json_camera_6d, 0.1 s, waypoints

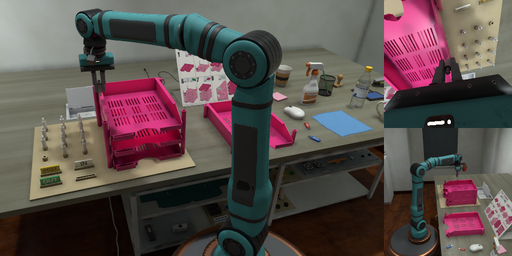R -329 -142 1129, -5 86 51, -94 13 -31, 14. Camera 734, 4 -85 -52
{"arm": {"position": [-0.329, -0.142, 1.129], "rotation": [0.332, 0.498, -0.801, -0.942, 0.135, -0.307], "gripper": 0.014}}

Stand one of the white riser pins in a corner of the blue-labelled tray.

{"arm": {"position": [-0.244, -0.179, 1.160], "rotation": [0.332, 0.500, -0.800, -0.942, 0.140, -0.303], "gripper": 0.000}}
